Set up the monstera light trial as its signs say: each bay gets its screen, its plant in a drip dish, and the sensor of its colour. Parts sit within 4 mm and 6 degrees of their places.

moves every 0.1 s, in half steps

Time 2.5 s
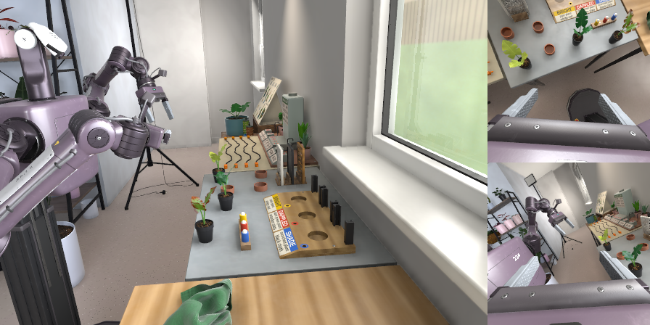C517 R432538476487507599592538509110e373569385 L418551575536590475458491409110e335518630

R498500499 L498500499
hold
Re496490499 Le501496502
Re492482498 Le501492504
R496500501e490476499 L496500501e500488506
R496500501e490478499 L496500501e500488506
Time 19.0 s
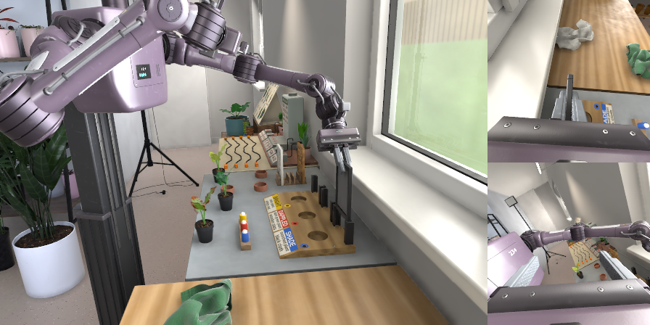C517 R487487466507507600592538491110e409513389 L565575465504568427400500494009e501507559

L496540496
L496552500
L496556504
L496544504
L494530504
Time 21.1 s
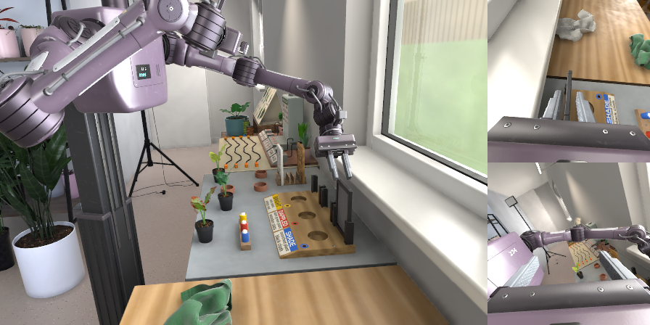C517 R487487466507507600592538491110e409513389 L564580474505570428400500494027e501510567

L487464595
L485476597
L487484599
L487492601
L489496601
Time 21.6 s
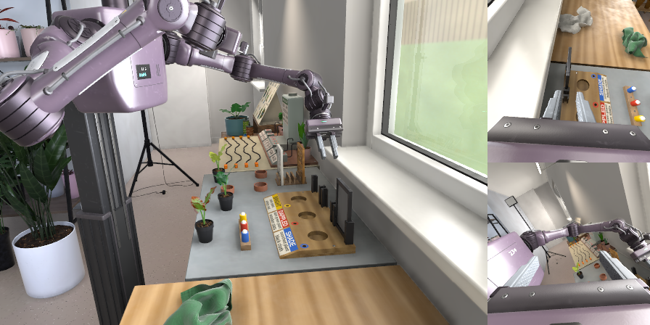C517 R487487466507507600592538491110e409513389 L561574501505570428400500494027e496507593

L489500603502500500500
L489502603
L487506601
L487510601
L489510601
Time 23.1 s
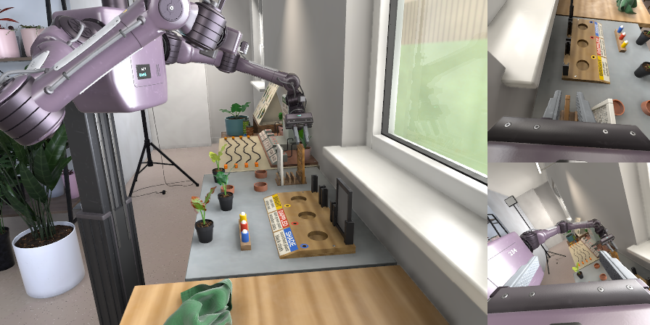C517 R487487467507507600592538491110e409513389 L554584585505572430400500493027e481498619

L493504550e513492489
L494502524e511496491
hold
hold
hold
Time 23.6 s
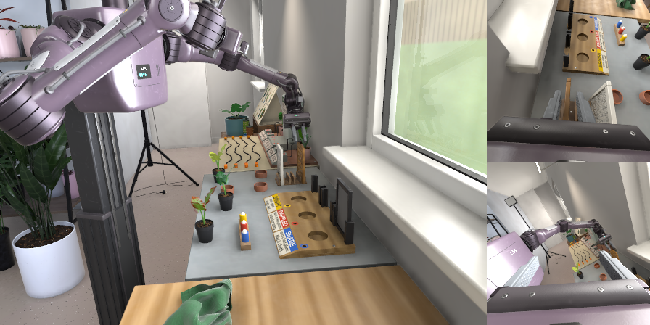C517 R487487467507507600592538491110e409513389 L554584592505572430400500494027e482497619

hold
hold
L496498498
L494498496
hold
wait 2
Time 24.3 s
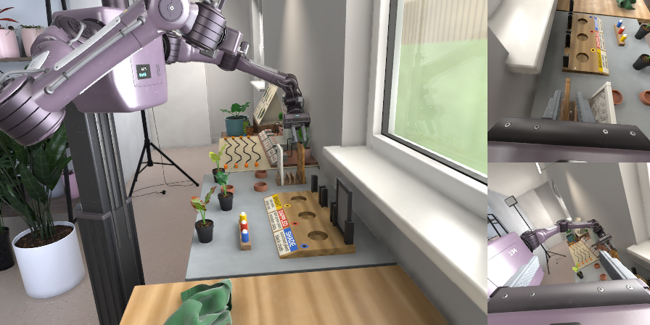C517 R487487467507507600592538491110e409513389 L553584591505572431400500493027e482497619

L498512494
L501526490
L501534490e513514483
L501534490e511510487
L497526492
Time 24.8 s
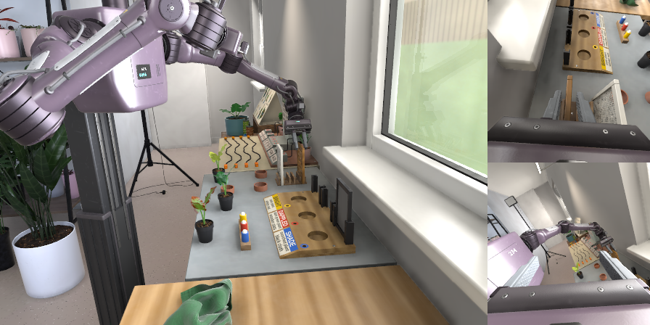C517 R487487467507507600592538491110e409513389 L554592589504572430400500494027e483499617

L496518494
L496508496
hold
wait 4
L498496500
hold
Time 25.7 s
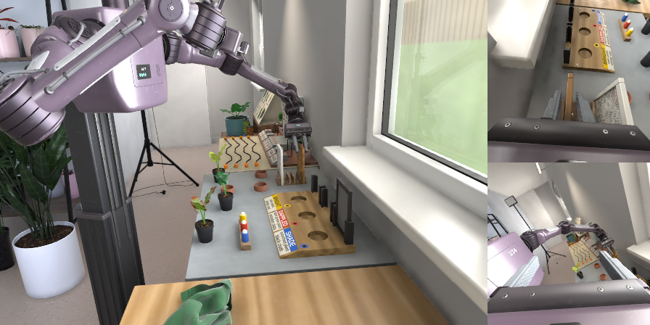C517 R487487467507507600592538491110e409513389 L554594589505572431400500493027e484500616

L498498498
hold
hold
L496498500500500500481
hold
hold
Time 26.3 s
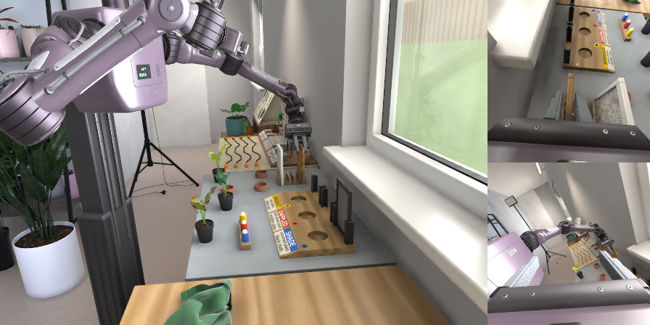C517 R487487467507507600592538491110e409513389 L554594589505572431400500494014e484501615

hold
hold
hold
L496486498500502500497
L496468498
L497452490e495464518
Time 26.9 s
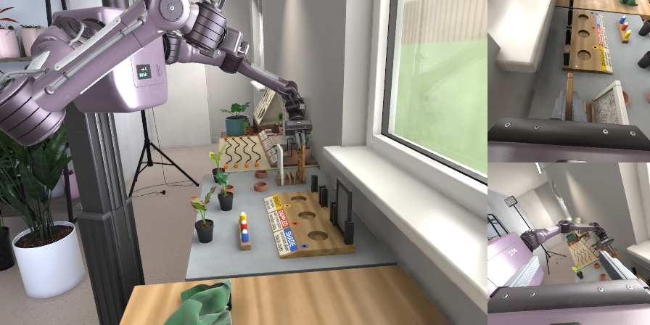C517 R487487467507507600592538491110e409513389 L555590589504572431400500494009e484499616

L498446476e493464518
L501440456
L503438434
L504440418
L504446412498500500500
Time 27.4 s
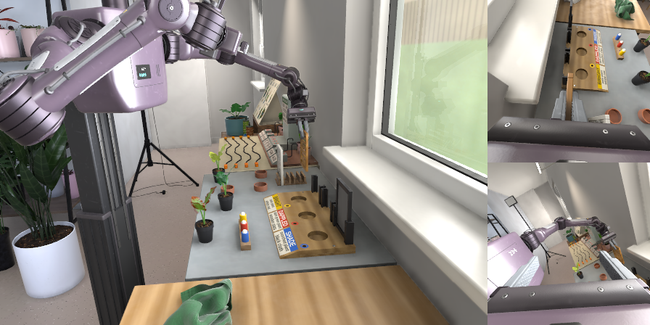C517 R487487467506507600592538491110e409513389 L556575573504572430400500494009e480490621

L506454408
L507464406496500500500
L505474402
L505482402
L507486400498500500500
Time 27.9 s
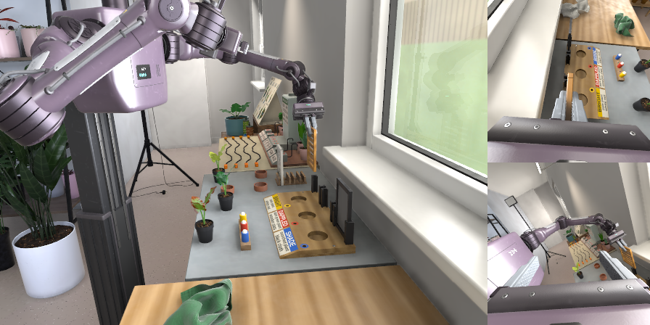C517 R487487467506507600592538491110e409513389 L558567546504570429400500494009e484490618

L507492400496500500500
L507496400
L507496400498500500500
L507498400498500500500
L505502402496500498500
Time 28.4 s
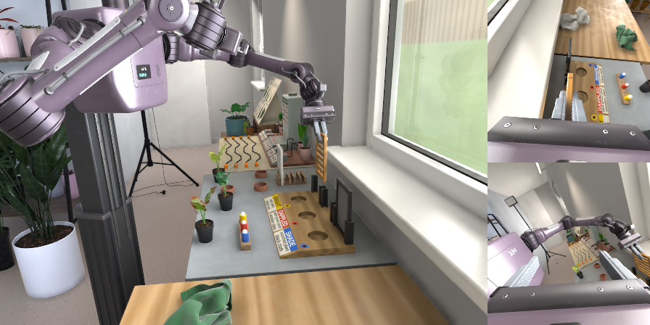C517 R487487466507507600592538491110e409513389 L561567518504569427400500495009e493493606

L505504404
L506506410498498500500
L505510428
L501516456
L500514478
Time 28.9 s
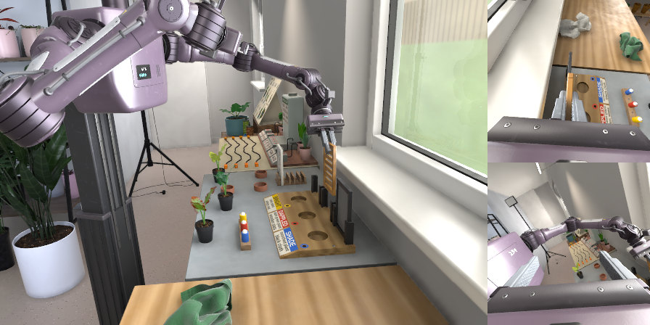C517 R487487466507507600592538491110e409513389 L563570499504568426400500494009e499498593

hold
hold
hold
hold
hold
hold
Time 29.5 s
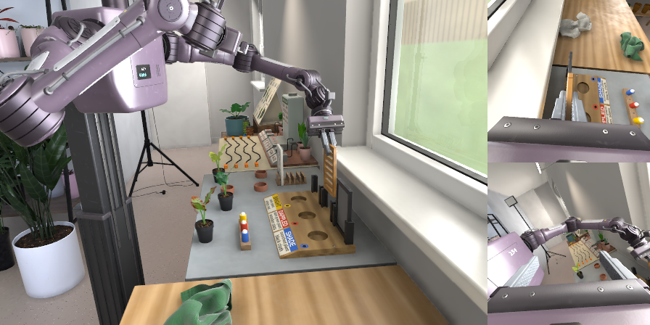C517 R487487466507507600592538491110e409513389 L563571498504568426400500494009e499498592

L498500502
L498500504
hold
hold
hold
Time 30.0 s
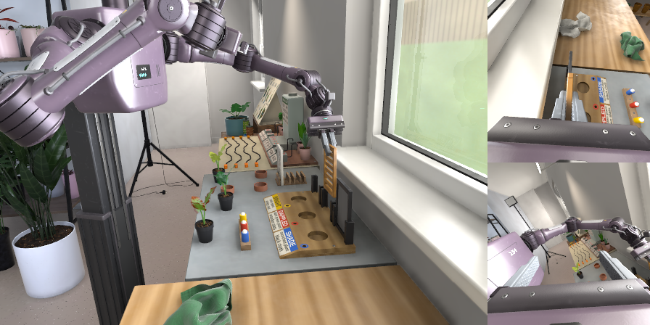C517 R487487466507507600592538491110e409513389 L563571499504568426400500494009e499498592

L496506502
L496512504
L496510506
L498504504504500498500
L498506500508500499500
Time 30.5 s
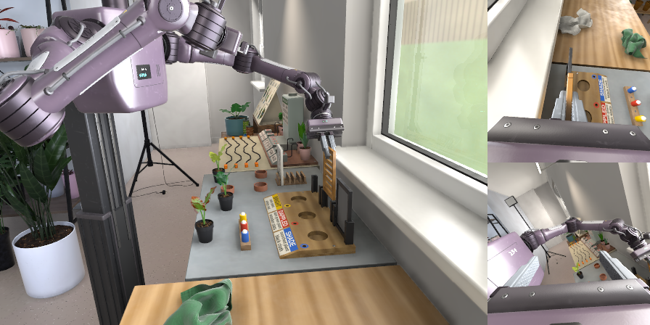C517 R487487466507507600592538491110e409513389 L563574499504568427400500494009e499499592

L498510496508500501500
L496526496506500500500
L496542496
L496554498502500500500
L498554500
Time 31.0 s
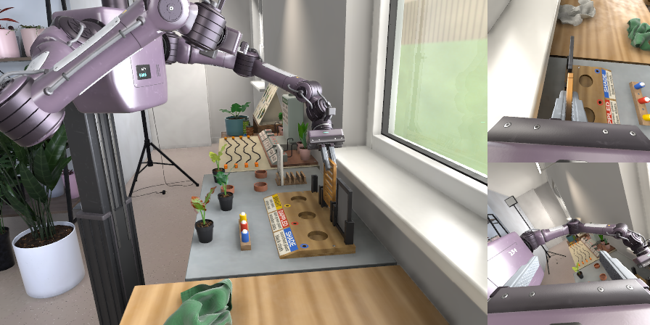C517 R487487466507507600592538491110e409513389 L563585497504572431400500494009e500502586

L496544500
L496530500
L498516502
hold
hold
hold
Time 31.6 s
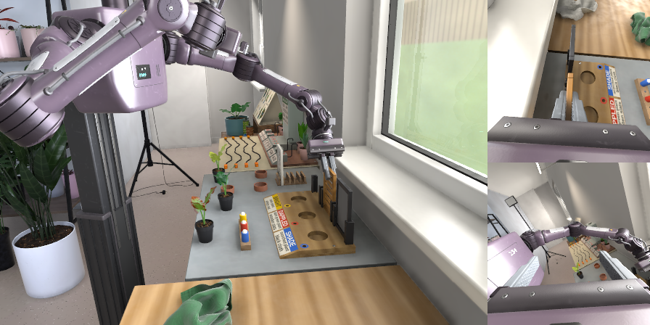C517 R487487466507507600592538491110e409513389 L563591497504572431400500494009e500506583

L496498502500500500518
hold
hold
hold
hold
L498498502
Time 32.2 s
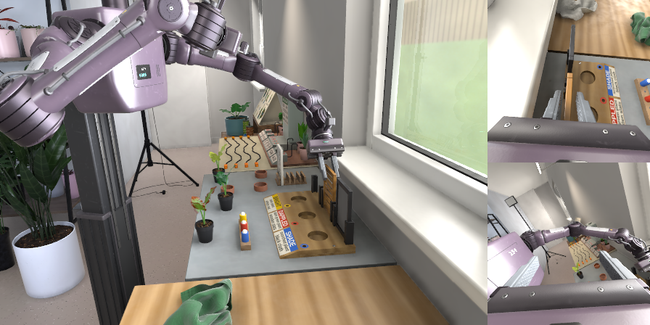C517 R487487466507507600592538491110e409513389 L563591497504572431400500494027e500506583

L498494504
L497476514
L496456528
L492444554
L487440575
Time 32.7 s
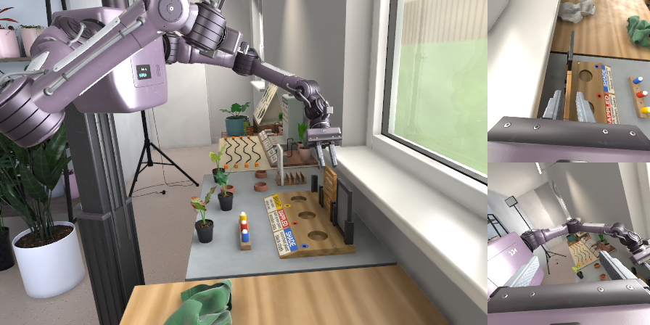C517 R487487466506507600592538491110e409513389 L562581506505572431400500494027e499501591

L484448593
L479464599
L475480602
L471490602502502500500
L465500600
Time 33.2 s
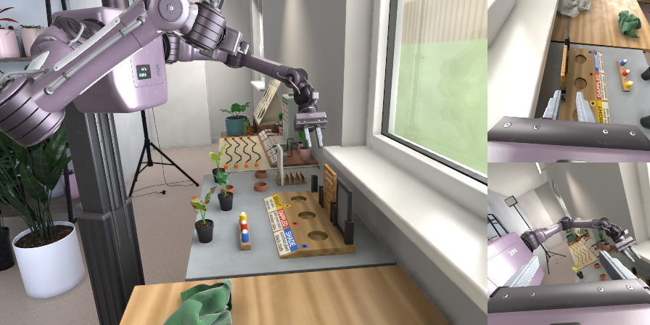C517 R487487467507507600592538491110e409513389 L556574533505573431400501494027e489494611

L461506600
L459510599502500502500
L457514597
L457516595502500500500
L455518595
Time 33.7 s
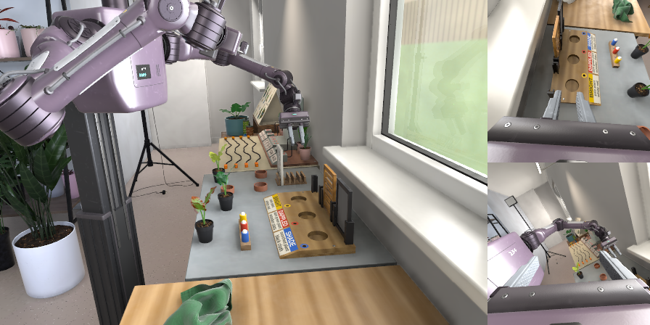C517 R487487467507507600592538491110e409513389 L545578560504573432400500494027e475491625

L455518595
L455520595502500500500
L458520591
L458518585
L465514570
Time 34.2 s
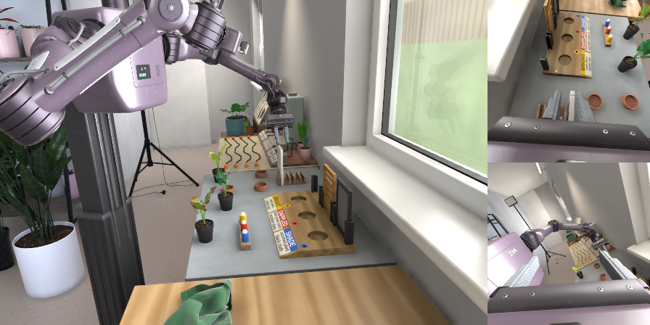C517 R487487467507507600592538491110e409513389 L535583584505574433400501494027e464490633

L475510548
L488504521
L496500504
hold
hold
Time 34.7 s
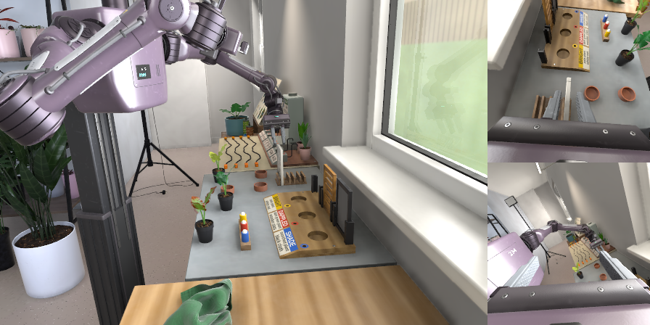C517 R487487467507507600592538491110e409513389 L532585590504574433400500494027e462489634

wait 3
L496496498
hold
L498498498
hold
hold
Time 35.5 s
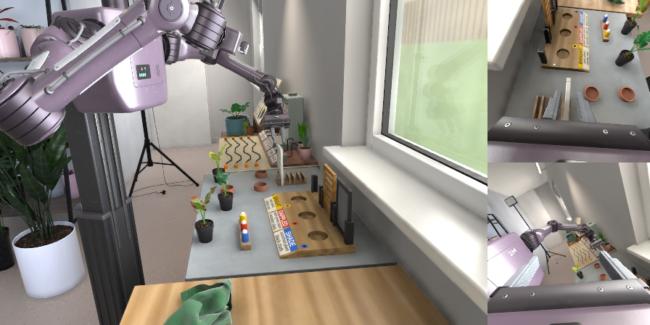C517 R487487467507507600592538491110e409513389 L532585590504574433400500494027e462489634

L498512496
L501526492
L501534490
L501534490502500500500
L499528492
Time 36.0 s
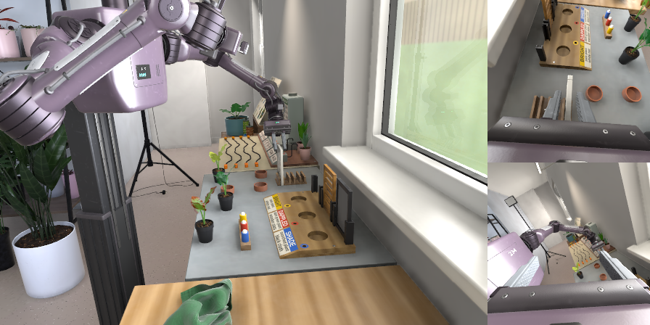C517 R487487467507507600592538491110e409513389 L532592588504574433400500494027e465492632

L496520494
L496510498
hold
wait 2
L498498498500500500481
hold
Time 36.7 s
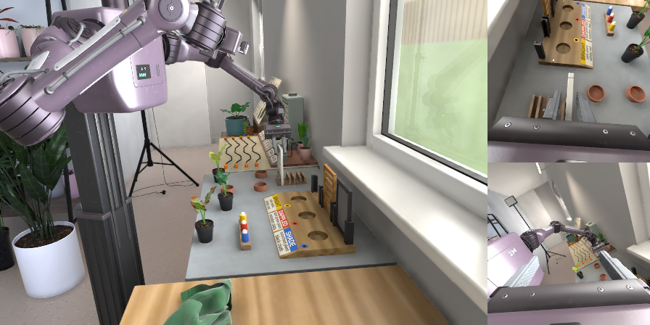C517 R487487467507507600592538491110e409513389 L532595588504575433400500494027e466493631

hold
hold
hold
hold
L496494500
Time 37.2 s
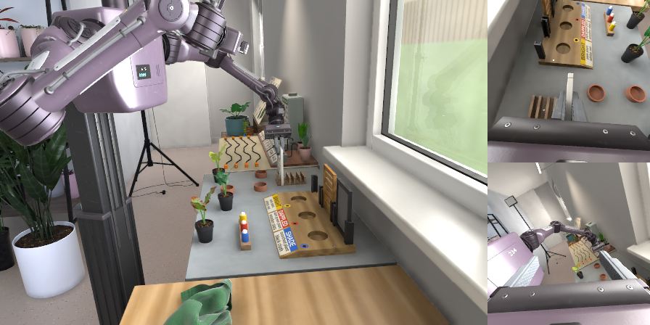C517 R487487467507507600592538491110e409513389 L532595588504575433400500494009e466493631

L496478500500500500497
L498462498
L503450490
L508442478
L519434461498500500500
